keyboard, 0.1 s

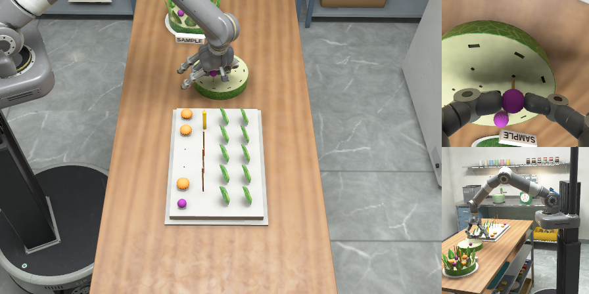R -12 1218 1234, -10 95 31, -97 -2 -25, 21, tips 0 -26 158, 30 104 171, 0 18 160, -30 104 172. Base. Camera 1293, 1 80 60, 100 -1 0

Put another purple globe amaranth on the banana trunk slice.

> f2 x15
